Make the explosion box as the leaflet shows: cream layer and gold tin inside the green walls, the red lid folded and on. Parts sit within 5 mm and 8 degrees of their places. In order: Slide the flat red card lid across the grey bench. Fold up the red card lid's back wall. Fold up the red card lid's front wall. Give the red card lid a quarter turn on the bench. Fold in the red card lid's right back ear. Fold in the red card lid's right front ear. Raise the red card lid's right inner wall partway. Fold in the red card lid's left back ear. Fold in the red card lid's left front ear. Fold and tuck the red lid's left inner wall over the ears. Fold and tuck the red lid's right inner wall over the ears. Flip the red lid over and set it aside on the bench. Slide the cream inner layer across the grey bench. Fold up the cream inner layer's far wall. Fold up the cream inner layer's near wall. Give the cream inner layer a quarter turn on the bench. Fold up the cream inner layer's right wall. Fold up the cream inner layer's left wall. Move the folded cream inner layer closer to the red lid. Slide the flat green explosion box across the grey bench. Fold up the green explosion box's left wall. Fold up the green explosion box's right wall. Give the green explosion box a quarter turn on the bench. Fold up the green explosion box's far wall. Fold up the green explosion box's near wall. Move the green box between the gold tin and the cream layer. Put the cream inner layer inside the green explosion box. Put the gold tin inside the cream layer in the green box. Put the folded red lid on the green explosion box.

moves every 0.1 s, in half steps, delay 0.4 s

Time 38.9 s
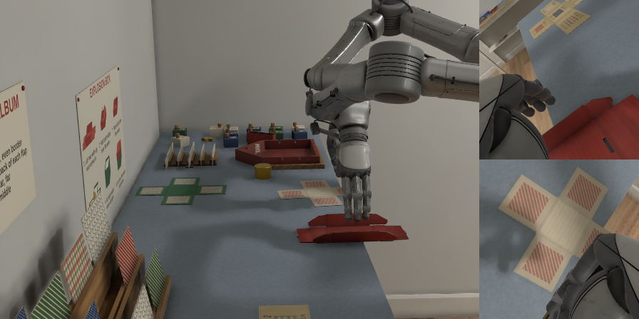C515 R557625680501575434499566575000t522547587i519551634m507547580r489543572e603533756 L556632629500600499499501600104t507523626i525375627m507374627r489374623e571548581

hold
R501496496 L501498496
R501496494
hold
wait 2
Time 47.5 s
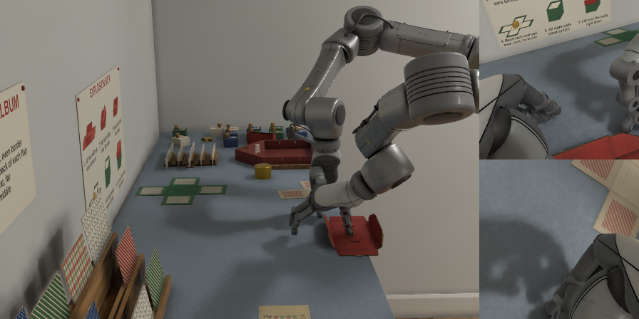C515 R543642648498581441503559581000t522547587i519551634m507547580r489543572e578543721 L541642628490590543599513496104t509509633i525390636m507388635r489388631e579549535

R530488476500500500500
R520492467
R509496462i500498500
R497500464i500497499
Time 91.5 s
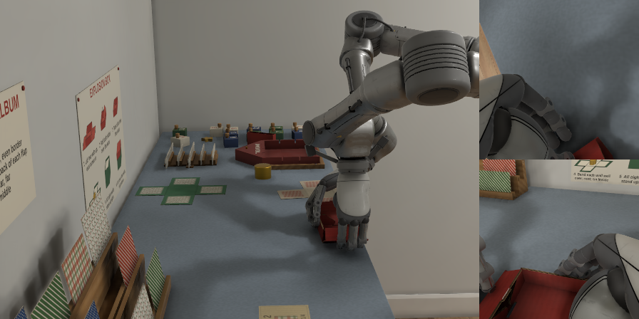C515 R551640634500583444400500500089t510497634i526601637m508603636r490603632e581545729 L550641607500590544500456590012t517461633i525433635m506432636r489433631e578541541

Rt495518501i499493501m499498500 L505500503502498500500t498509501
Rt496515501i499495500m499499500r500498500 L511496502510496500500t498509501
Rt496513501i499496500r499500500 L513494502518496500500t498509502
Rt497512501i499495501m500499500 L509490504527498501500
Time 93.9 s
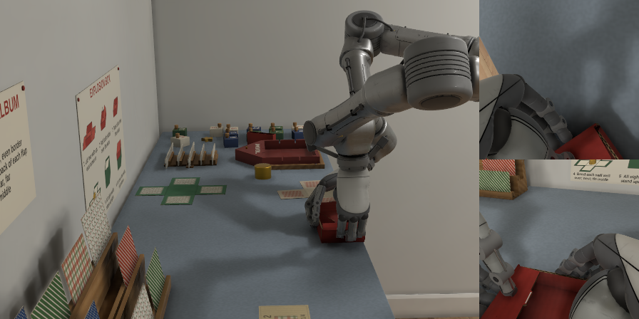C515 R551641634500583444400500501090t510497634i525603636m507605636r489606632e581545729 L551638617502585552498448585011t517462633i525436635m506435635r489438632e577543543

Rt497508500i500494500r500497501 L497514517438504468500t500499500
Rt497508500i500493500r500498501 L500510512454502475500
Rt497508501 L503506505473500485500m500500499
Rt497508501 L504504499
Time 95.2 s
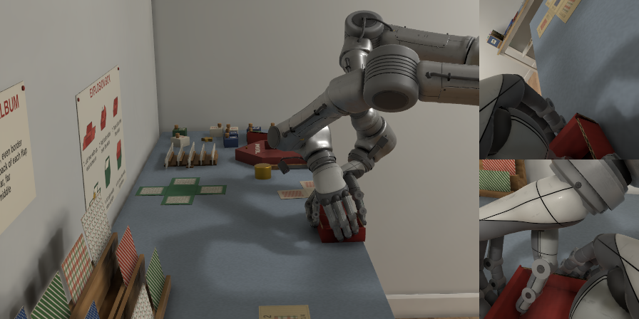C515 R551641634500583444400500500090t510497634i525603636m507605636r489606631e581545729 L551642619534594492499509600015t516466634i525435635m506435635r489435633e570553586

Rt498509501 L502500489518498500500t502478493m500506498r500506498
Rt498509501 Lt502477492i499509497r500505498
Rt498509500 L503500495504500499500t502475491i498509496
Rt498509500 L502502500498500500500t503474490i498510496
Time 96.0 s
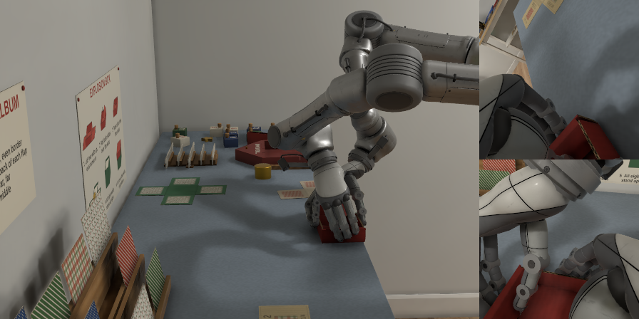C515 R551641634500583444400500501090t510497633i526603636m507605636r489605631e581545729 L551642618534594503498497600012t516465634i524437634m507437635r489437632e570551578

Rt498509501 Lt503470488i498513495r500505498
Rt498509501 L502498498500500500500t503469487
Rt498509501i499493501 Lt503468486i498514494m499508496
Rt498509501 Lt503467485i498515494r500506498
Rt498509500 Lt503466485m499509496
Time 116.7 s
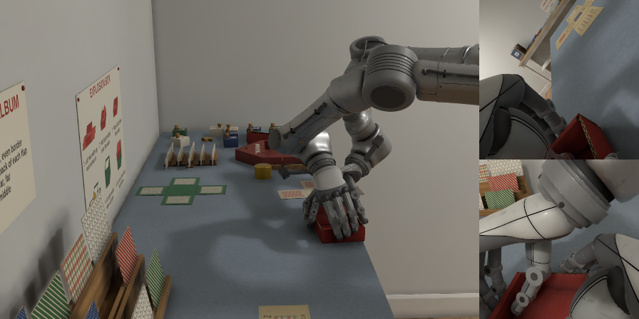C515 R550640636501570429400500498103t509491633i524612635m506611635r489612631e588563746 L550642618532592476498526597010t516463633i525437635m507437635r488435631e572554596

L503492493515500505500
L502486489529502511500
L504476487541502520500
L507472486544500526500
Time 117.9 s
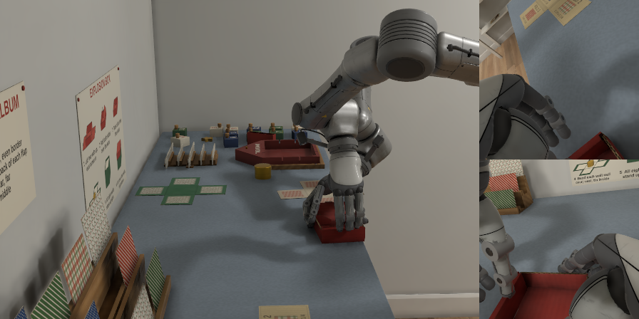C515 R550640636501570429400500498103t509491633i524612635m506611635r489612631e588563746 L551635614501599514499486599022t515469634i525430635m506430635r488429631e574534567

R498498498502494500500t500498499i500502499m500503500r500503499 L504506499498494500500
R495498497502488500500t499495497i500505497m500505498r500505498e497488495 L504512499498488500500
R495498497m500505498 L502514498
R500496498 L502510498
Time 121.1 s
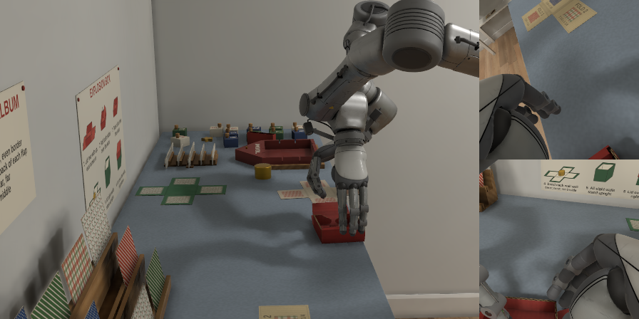C515 R547626643494586450401501515020t515531634i525568635m506568635r489568631e587539738 L550630613497599514497486599104t508513631i525389635m506384634r488384630e575531566

R501494575504512501500t500502500i499500500m501500500 L507484493503552534500
R498494574507520495500t500502500i500499500 L505486497503558536500
R497496564507530486500t500505499i500498500m500499500e516480511 L504492501505560536500
R497498544507534482500t500499500i501501500m500501500 L503496505509560533500
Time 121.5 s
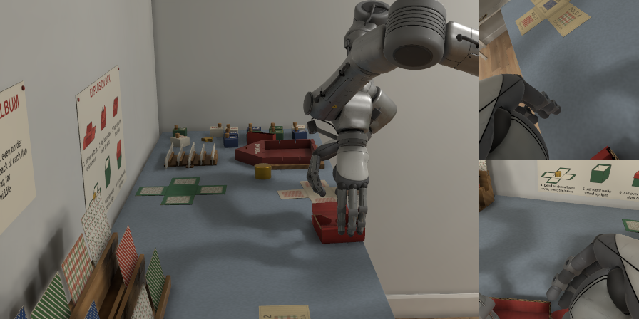C515 R547625651490587451402500519018t516532634i525566635m506567635r488568631e591539744 L550629612489598516515485598104t508513631i525389635m506384634r488384630e577526564

R498498521504534481500t500499501 L502498510510560531500
R501498504502534481500 L501504516514560528500
R502498500500534480500 L498508521515562525500e502518457
R504498499500534480500 L496514523519562523500e501530443
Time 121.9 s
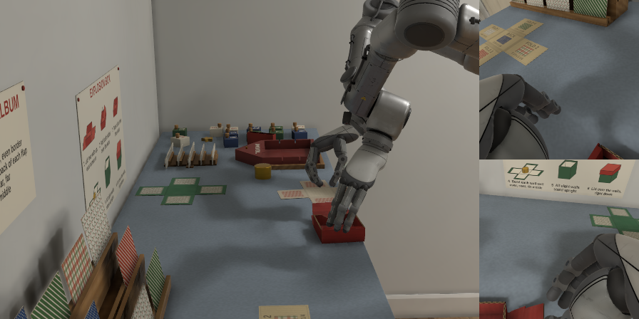C515 R546625665488589456407506537012t516536633i525565635m507566635r488568631e596535749 L550627613475592529558491581104t508513631i525389635m506384634r488384630e581519560

R502498502500534480500 L497518527520564516500e502542428
R502498502500534478500 L497522525521562512500e505562411
R502500502500534478500 L497524525522556508500e509590390
R503500504500534480500 L497530517520540506500e514628379
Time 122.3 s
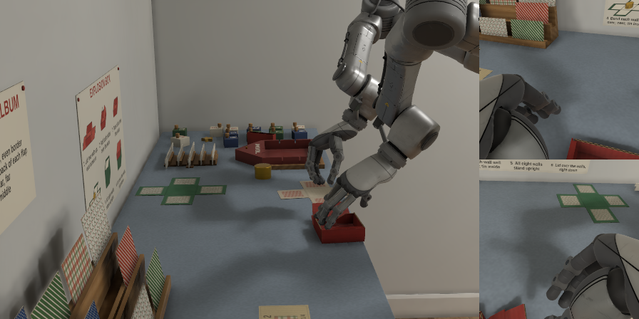C515 R546625666491591459419517556017t516534635i525567635m507567635r488568631e593534744 L550628618475585547586497552104t508513631i525389635m506384634r488384630e582522551

R502500502500534480500 L496538503517518505500e521654383
R503500504500534480500 L497538495515504503500e525640409
R503502504500534478500 L498530492511498502500i500497499m500501500r500499500e524608438
R503504505500534478500 L499518496t500497502i500502500m500504502r500502502e514566471
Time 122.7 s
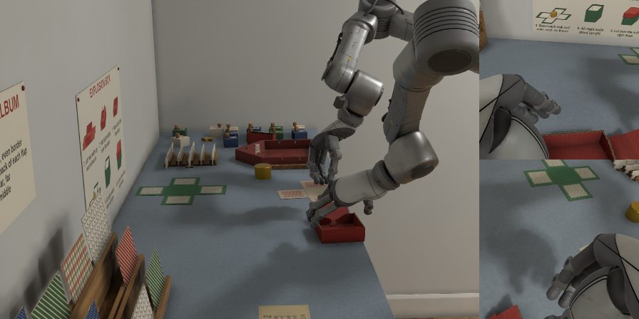C515 R546625667495592460438528574017t516534635i525567635m507567635r488568631e590534740 L550633625493575565599499511104t508513631i525389635m506384634r488384630e583538531

R503506505500534480500 Lt501494502i500506500m500508501r500506502e506530489
R503514504500534480500 Lt501491502i500509500m500510501r500510501
R502524502498532482500 Lt502489501m500511500r500511500
R502536500499522486500 L502502500t500498500i500496499m500505500r500505500
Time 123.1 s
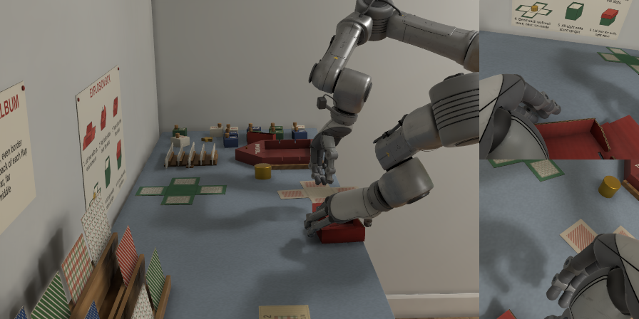C515 R547626667499592461463536586017t516534635i525567635m507567635r488568631e587536737 L550639625495570571600500507104t508513631i525389635m506384634r488384630e588560518

R502538498501510494500 Lt500496501i500501500m500500501r500505500
R504528499 Lt500491502i500505501m500501500r500505500
R504512499 Lt500485502i500509501m500502500
R502500500 Lt500484502m500504500r500503501
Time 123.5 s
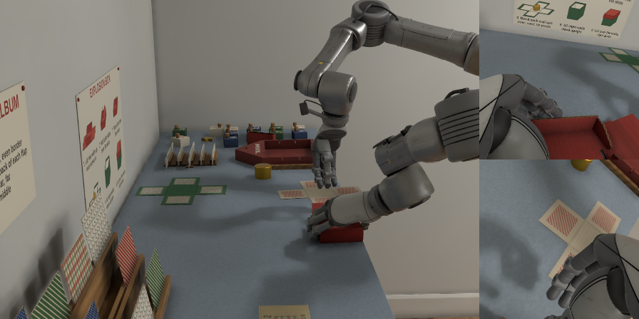C515 R547630668503592460490540591017t516534635i525567635m507567635r488568631e584540734 L550640625494570572600500507094t509506633i525396635m506395635r488395631e588561517

Lt500485502i499507501m500504500r500504501
Lt500486501i499507501
Lt500487501r500504500
Lt500487501
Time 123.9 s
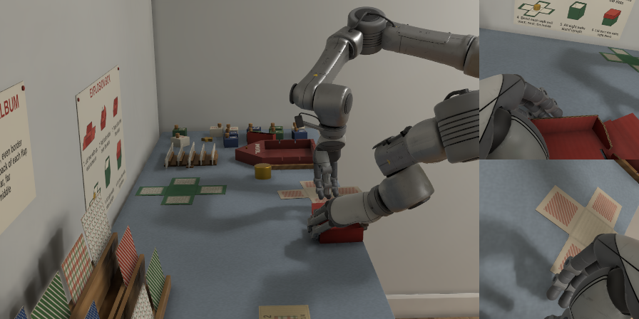C515 R547635667503592461493539592017t516534635i525567635m507567635r488568631e583543733 L550640625494570572600500507091t510504634i525397636m506396635r488396631e588561517

R500498502 L501498504t500487501
Lt499487501
Lt499487501
R502498502 Lt499487502
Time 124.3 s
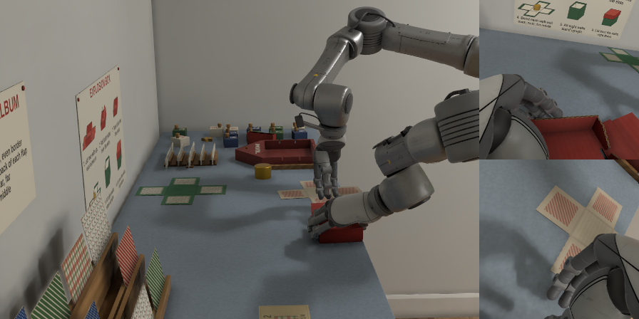C515 R547635667503592461493539592017t516534635i525567635m507567635r488568631e583543733 L550640625494570572600500508090t510503634i525397636m506396635r488396631e588561517

Lt499487502
R502502500 Lt499487501
R503518493498502500500 Lt499487501
R503532485498504500500 Lt499487501
R504524477 Lt499487501r501504501
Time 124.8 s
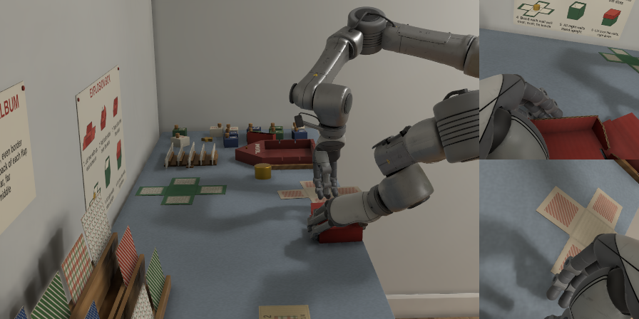C515 R547635668503592461493539592017t516534635i525567635m507567635r488568631e583543733 L550640625494570572600500508090t510503634i525397636m506396635r488396631e588561518

R505508473498500498500 Lt499487501
R505494475484500499500 Lt499487501
R504490477467500498500 Lt498487501r500503500
R503486475461500498500e520522547 Lt498487501
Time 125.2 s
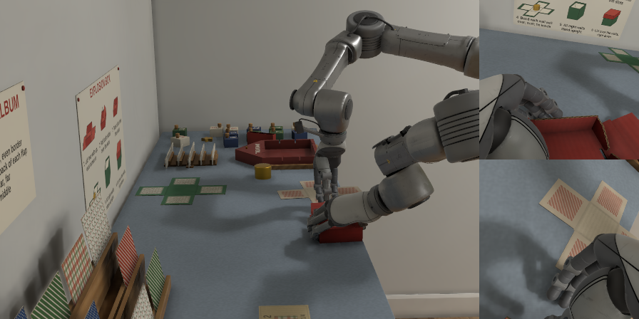C515 R547640664503592460494540591016t516534634i525567635m507567635r488568631e581546731 L550640625494570572600500508090t510503634i525397636m506396635r489396631e588561518

R504486469461500498500e516526538 Lt498487501
R504488460465500499500e512528530 Lt498487501r500504501
R504496458469500498500e506536519 Lt498487501
R505504462473500499500t500499500e502538512 Lt498487501
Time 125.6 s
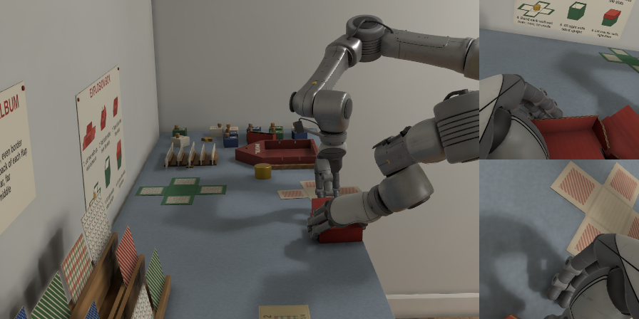C515 R548637658504581441495559581016t516534634i525567635m507567635r488568631e583549736 L550640625494570572600500508090t510503634i525397636m506396635r489396631e588561518

R505510473480500500500t500498500e502534510 Lt498487501r500503500
R505514483488500500500e498528500 Lt498487501i500507501
R503514485t499496500e495514493 Lt498487501
R504516487506500499500t499496500e485506476 Lt497487501
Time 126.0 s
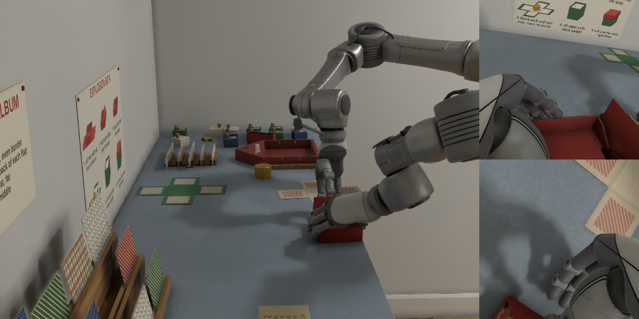C515 R548637649505567426495574567014t516537634i525567635m507567635r488568631e585555740 L550640625494570572600500508090t510503634i525397636m506396635r488396632e588561518

R504514491512500500500t499497501 Lt497487501r501504501
R503508493516500501500 Lt497487501
R503504495515500501500 Lt497487501
R504502497511500502500 Lt497487501r500503500
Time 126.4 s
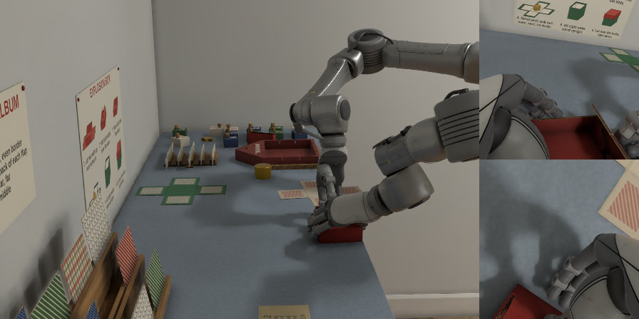C515 R548639647505565424496576565017t516534634i525567635m507567635r488568631e584558740 L550640625494570571600500508090t510503634i525397636m506396635r488396631e588561518

Lt497487501
Rt500501500 Lt497487501
Lt497487501
R503502495506498499500 Lt497487501
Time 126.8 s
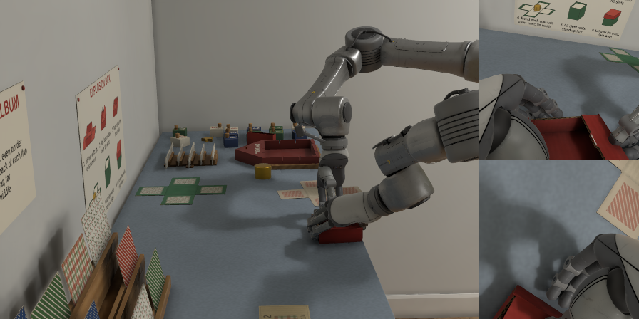C515 R548640647504571430495570571019t515532634i525567635m507567635r488568631e582555736 L550640625494570572600500508090t510503634i525398636m506396635r489396632e588561518

R502498487516498501500t500502500 Lt497488501
R502496479531498500500 Lt497488501
R501498475548496496500t500502500 L502498502t496487501i500506501r500504501
R499504476562492492500 Lt496488501
R500508478573490485500 Lt496488501m501504501
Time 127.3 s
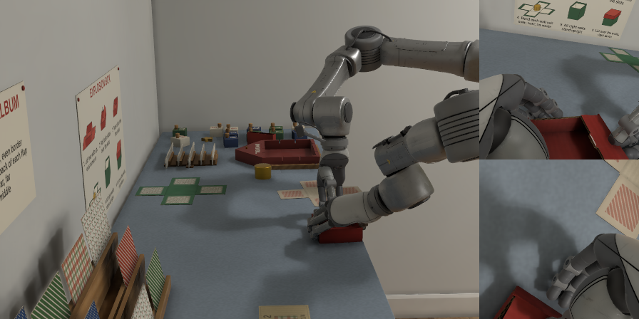C515 R548639646505573432495569573018t516532634i525567635m507567635r488568631e581554733 L550640625494570571600500508090t510503634i525398636m506396635r489396631e588561518

R498510480575490479500 Lt496488501r500503500
R497510484575494475500 Lt496488501
R498510488569498476500 Lt496487501
R500506490560500484500t500503500i499500500 Lt496487501
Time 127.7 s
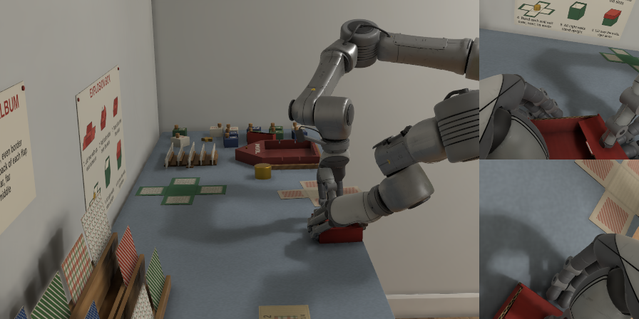C515 R548640643510591460494541591017t516533634i525567635m507567635r488568631e573549707 L550640625494570572600500508090t510503634i525397636m506396635r488396632e588561518

R503502493547500493500 Lt496487501
R504498497528500498500 Lt496487501
Ri500499500r501498500 Lt496487501
Rt500503499m499498499 Lt496487501
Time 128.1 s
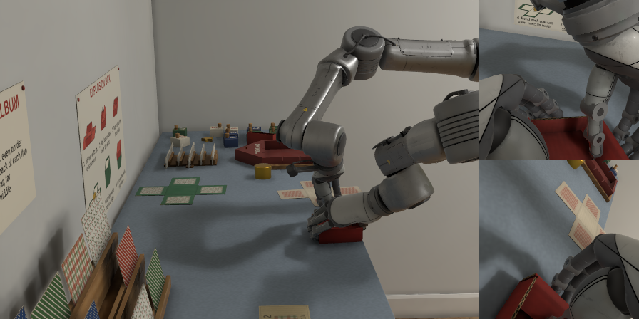C515 R548642641529595512493490599018t516533635i525568635m507568635r488568631e572556675 L550640625494569572600500508090t510503634i525398636m507396636r489396631e588561518

Ri500498500m499497499r501497499 Lt496487501m500503500
Rr500497499 Lt497491501i500504500m500502500
Rr500496499 Lt499497500i500501500m500501500r500501500
Lt500501500i500499500m500499500r500499500
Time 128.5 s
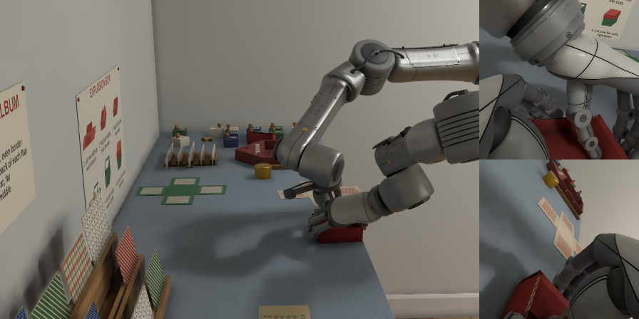C515 R548642641530593523493478597019t516533635i525568636m507569636r489570632e573558668 L550640625494569572600500507090t510503634i525398636m507396636r489396631e588561518

Rr500496499
Ri500498499m500497499 Lt500501500i500499500m500499500r500499500
Rt501504498 Li500499500m500499500r500499500
Lt500503500i500497500m500496500r500496500
Rm501497499r500496498 Lt499506499i500493499m500493499r500492500
Rt501505499 Li500492499m500493499r500492499
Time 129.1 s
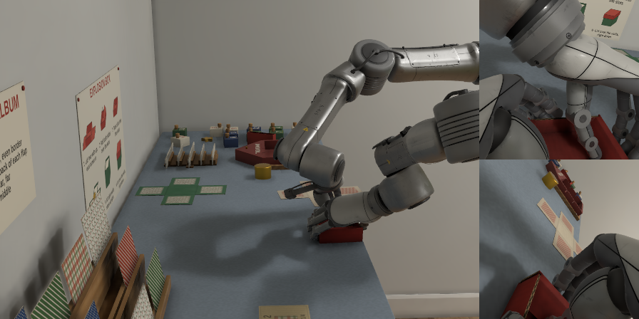C515 R548642641530593523493478597018t516533635i525567635m506568635r489568632e574558668 L550640625494569572600500507094t510505633i525396636m507395636r489394631e588561518

Ri500498499m500498499r500498499
Rt501511498i499495499m499498499r500499500
Rt502516496i499492498m499496499 Li499500500m499499500
Rt501516496i499493498
Rt501513496m500495498r500497499
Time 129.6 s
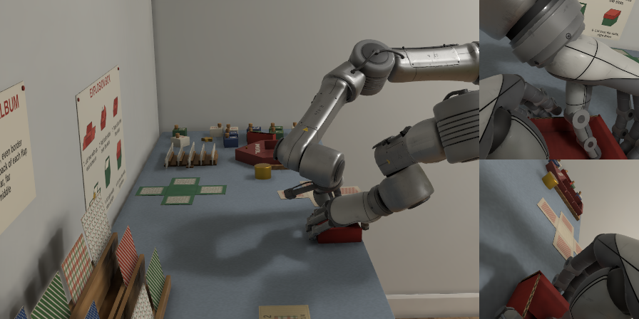C515 R548642641530593523493478597018t516532634i525566635m507567635r489567631e574558668 L550640625494569572600500508104t509510633i526388635m507388635r488387631e588561518

Rt501509497i499495498m500496498r500498499
Rt500506498i500496499m500497499
Rt501510497i500494498m500496498
Rt502523492i499488496m500493497r500497499
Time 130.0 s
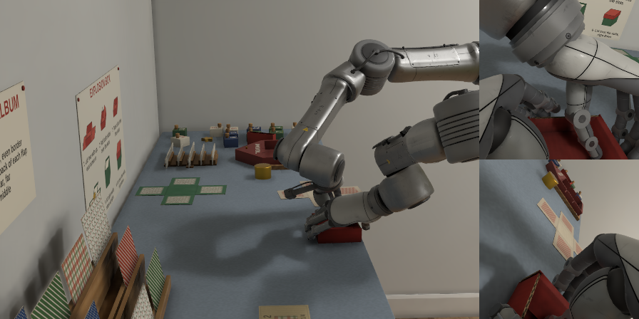C515 R548642641530593523493478597016t516534634i525566635m506567636r489568632e574558668 L550640625494569572600500508104t509511633i525387635m506387635r488385630e588561518

R501498504t504536484i497480492m500489495r500495498
Rt504538482i497479491m500488495r500494498
R501496506t504536483m499488495
R503496505t503533484i497479491m499488495
R503496505t502528487m499489496r500496499
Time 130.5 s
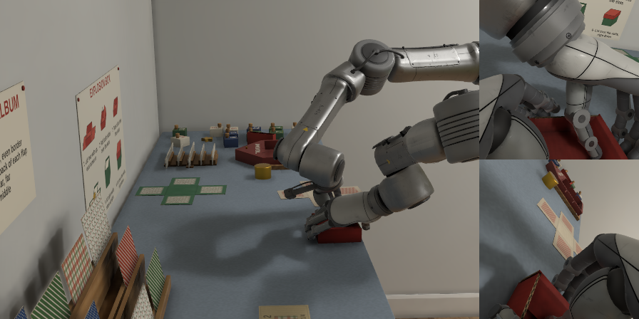C515 R548642641530593523493478597013t516536633i525565635m507566635r489568631e573558668 L550640625494569572600500508104t509511632i525387635m506387635r488385630e588561518

Rt502529486i496480491
Rt502530486
Rt502530485i497480491
R502498502t502530485m500490495
